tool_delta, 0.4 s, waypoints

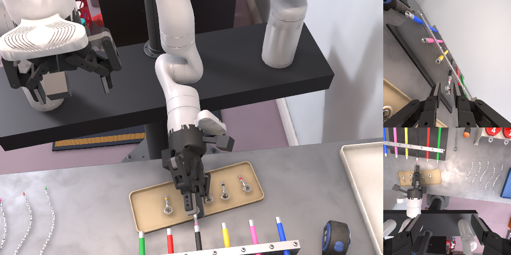R -174 455 385, 0 100 0, -97 0 -23, 85. L 0 714 324, 10 13 -99, -48 -86 -17, 25. Camera 1609, -1 82 57, 100 1 0

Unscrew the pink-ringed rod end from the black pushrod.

R500500500500500500500 L501501499500501568500
